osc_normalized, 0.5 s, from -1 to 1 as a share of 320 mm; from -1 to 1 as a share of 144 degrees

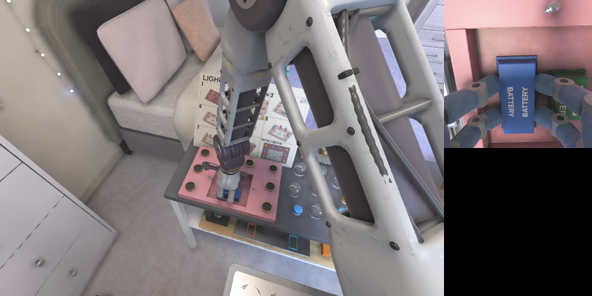R 582 283 29, 0 0 -100, 100 -1 0, 30, tips 19 -23 146, 18 23 146, -18 23 146, -18 -23 146. Base. Camera 247 211 672, 62 18 -76, 28 -96 0

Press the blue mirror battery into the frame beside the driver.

[0.004, -0.007, 0.070, 0.000, 0.000, 0.000, 0.42, 0.000, -0.015, 0.001, 0.000, 0.016, 0.000, 0.000, 0.016, 0.000, 0.000, -0.016, -0.002, 0.000, 0.000, 0.000]
